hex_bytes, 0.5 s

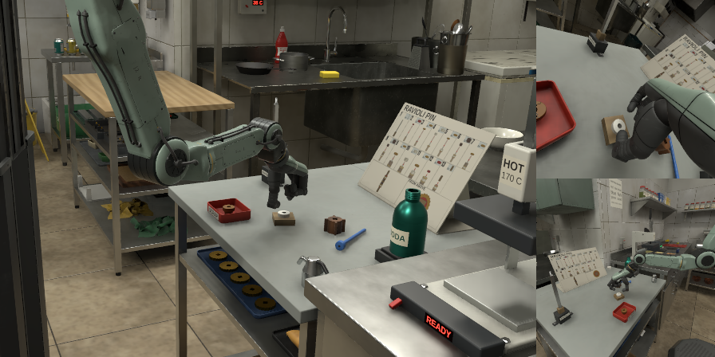R 66 611 1638, 3 100 4, 58 -4 82, 27, tips 22 24 130, 22 87 130, 8 53 89, -13 48 79. Base. Camera 663, 1 31 95, 100 -4 0

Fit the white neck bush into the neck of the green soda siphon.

7F17FF8B0800800800C2780280D7E87F980E813800800800800800816800800800
